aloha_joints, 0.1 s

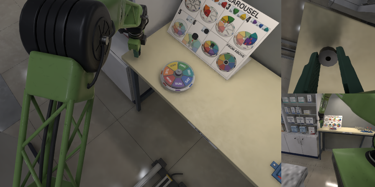R joints -18 53 80 0 48 -89, 962 293 827, 1 0 -100, 96 29 0, 30. Torso joints 580. Base. Camera 469 -68 1596, 36 26 -90, 53 -84 -3
[-0.314, 0.917, 1.390, -0.003, 0.831, -1.551, 0.29, 0.580, 0.000, 0.000, 0.000]

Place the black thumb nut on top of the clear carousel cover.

[-0.270, 0.877, 1.419, -0.006, 0.850, -1.808, 0.00, 0.580, 0.000, 0.000, 0.000]
